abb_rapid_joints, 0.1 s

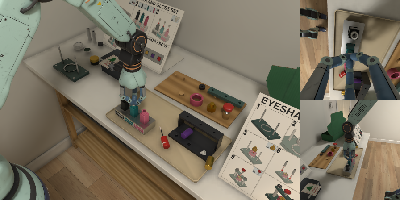R joints -6 29 106 -1 37 21, 467 51 108, 0 0 -100, 97 -24 0, 1, tips 0 -8 146, 9 4 146, -7 3 146. Torso joints 284. Base. Camera 50 -519 766, 48 55 -68, 76 -65 0
MoveAbsJ [-6.0,28.8,106.4,-1.0,37.4,20.9], vmax, fine, tool0;
g_MoveTo 1.2;
Set_thumb [0.0,-8.1,145.7];
Set_index [8.9,4.5,146.0];
Set_middle [-7.0,3.5,146.2];
Set_torso [284.2];
Set_base [0.0,0.0,0.0];

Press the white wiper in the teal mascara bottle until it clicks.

MoveAbsJ [-1.5,28.2,105.2,2.9,39.0,9.9], vmax, fine, tool0;
g_MoveTo 25.2;
Set_thumb [0.0,-21.1,146.7];
Set_index [18.9,10.5,147.0];
Set_middle [-19.0,10.5,147.2];
Set_base [-0.1,0.0,0.0];
